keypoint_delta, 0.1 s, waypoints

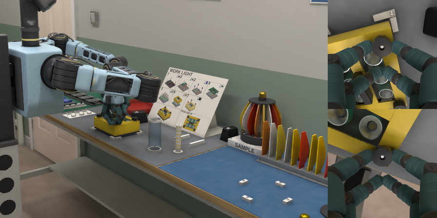R -200 528 1736, 0 100 0, 91 0 -42, 19, tips 19 -17 131, 19 18 131, -19 6 127, -19 -6 127. L -197 528 1902, 0 100 0, 91 0 42, 19, tips 19 17 131, 19 -18 131, -19 -5 127, -19 7 127. Base. Camera 604, 1 26 97, 100 -2 0

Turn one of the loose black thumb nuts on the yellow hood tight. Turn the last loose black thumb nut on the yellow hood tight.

R490500508526501506478501494t500513495i500480492m500493496r500506496 L487501499488499478511499523t500487495i500519492m500508496r500492496 B500500500
